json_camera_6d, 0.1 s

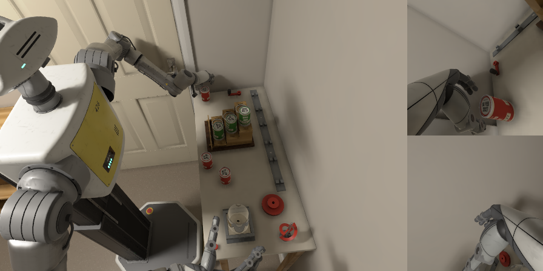R 80 239 599, 53 -72 45, 82 57 -5, 104, tips 9 -10 133, 25 112 135, 7 113 135, -11 113 131. L 4 -285 1444, 1 18 98, -83 55 -10, 69, tips 12 -8 134, 26 -93 135, 6 -93 135, -11 -44 71. Base. Camera 1894, -11 -59 -80
{"right": {"position": [0.080, 0.239, 0.599], "rotation": [0.220, -0.399, -0.890, 0.818, 0.573, -0.055], "gripper": 0.104, "thumb": [0.009, -0.010, 0.133], "index": [0.025, 0.112, 0.135], "middle": [0.007, 0.113, 0.135], "ring": [-0.011, 0.113, 0.131]}, "left": {"position": [0.004, -0.285, 1.444], "rotation": [0.555, 0.817, -0.155, -0.832, 0.547, -0.095], "gripper": 0.069, "thumb": [0.012, -0.008, 0.134], "index": [0.026, -0.093, 0.135], "middle": [0.006, -0.093, 0.135], "ring": [-0.011, -0.044, 0.071]}, "base": [0.000, 0.000, 0.000]}

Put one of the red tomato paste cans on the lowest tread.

{"right": {"position": [0.080, 0.239, 0.598], "rotation": [0.220, -0.397, -0.891, 0.818, 0.573, -0.054], "gripper": 0.104, "thumb": [0.009, -0.010, 0.133], "index": [0.025, 0.112, 0.135], "middle": [0.007, 0.113, 0.135], "ring": [-0.011, 0.113, 0.131]}, "left": {"position": [0.005, -0.283, 1.447], "rotation": [0.555, 0.817, -0.155, -0.832, 0.547, -0.096], "gripper": 0.068, "thumb": [0.012, -0.010, 0.134], "index": [0.026, -0.092, 0.135], "middle": [0.006, -0.092, 0.135], "ring": [-0.011, -0.044, 0.071]}, "base": [0.000, 0.000, 0.000]}
